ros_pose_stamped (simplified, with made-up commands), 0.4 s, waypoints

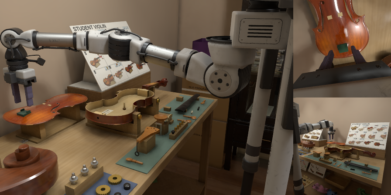R 933 1 137, 0 0 -100, -97 24 0, 55. Base. Camera 275 765 464, 24 -91 -33, -97 -25 0
pose: {position: {x: 0.9329, y: 0.0013, z: 0.1375}, orientation: {x: 0.615, y: -0.788, z: 0.002, w: 0.001}}
gripper: {position: 0.0555}
base: {forward: 0.0000, left: 0.0000, turn_left: 0.000}

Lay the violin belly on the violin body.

pose: {position: {x: 0.9318, y: 0.0026, z: 0.1037}, orientation: {x: 0.616, y: -0.788, z: 0.001, w: 0.001}}
base: {forward: -0.0001, left: -0.0001, turn_left: 0.000}
